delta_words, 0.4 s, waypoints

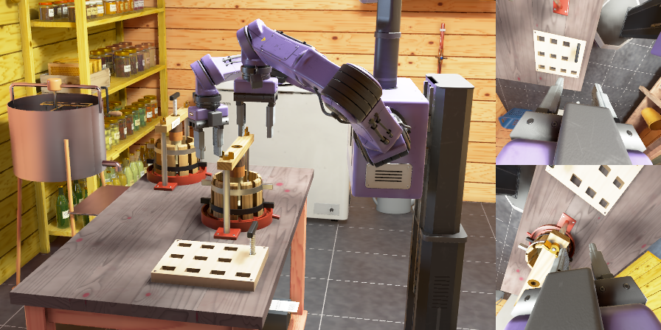R -100 471 1698, 0 100 0, -84 0 -54, 42. L 19 371 1524, 0 100 0, 98 0 -19, 56. Base. Camera 712, 0 28 96, 100 0 0

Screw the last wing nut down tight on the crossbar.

R right 33 away 17 ccw 9 open 1 L away 1 B500500500
